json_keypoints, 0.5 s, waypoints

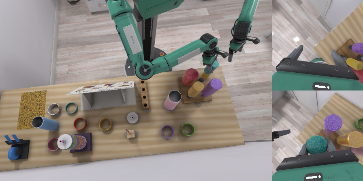R 521 177 1046, 43 27 -86, 54 -84 0, 54. L 484 396 984, 34 12 -93, 35 -94 1, 102. Base. Camera 779 -405 1975, -31 9 -95, 39 92 -4
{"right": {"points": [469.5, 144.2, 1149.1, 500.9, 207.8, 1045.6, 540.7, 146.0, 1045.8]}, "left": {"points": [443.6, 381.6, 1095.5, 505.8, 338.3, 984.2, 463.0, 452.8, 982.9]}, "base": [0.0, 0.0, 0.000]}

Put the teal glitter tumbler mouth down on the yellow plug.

{"right": {"points": [469.5, 156.1, 1079.7, 502.7, 217.7, 976.6, 539.3, 161.0, 976.6]}, "left": {"points": [443.5, 380.1, 1096.2, 505.6, 337.3, 984.9, 463.1, 451.1, 983.7]}, "base": [0.0, -0.1, 0.000]}
